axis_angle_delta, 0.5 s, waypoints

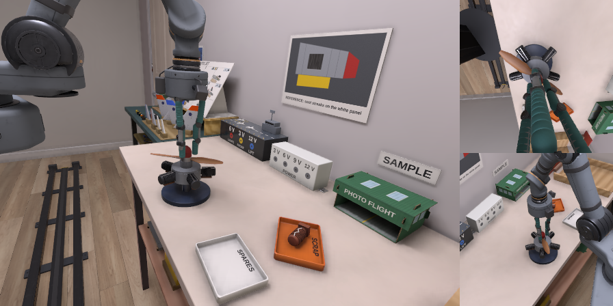R 409 -228 934, 0 1 -100, 93 37 0, 29. Base. Camera 20 -674 1155, 74 57 -36, 63 -77 6

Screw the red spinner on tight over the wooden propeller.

position: 0.0 0.0 0.0; rotation: -0.01 0.00 -1.00 42.6; gripper: 0.0
base: 0.0 0.0 0.0
